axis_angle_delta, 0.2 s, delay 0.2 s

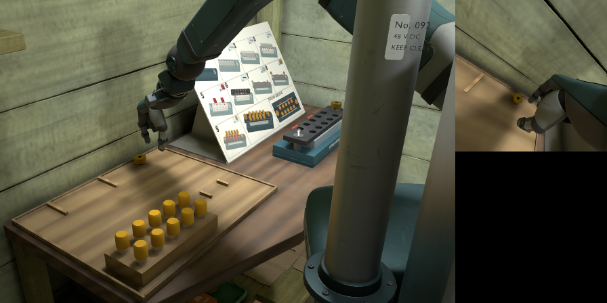R 507 517 74, 0 -1 -100, 67 75 -1, 23, tips 15 20 124, 15 73 126, 6 43 74. Base. Camera -421 262 515, 89 8 -44, 10 -100 1

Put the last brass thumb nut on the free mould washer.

position: 0.8 3.9 -0.4; rotation: 0.36 -0.17 0.92 1.6; gripper: 2.4; thumb: 0.0 0.0 0.0; index: 0.0 0.0 0.0; middle: 0.0 0.0 0.0
base: 0.0 0.0 0.0
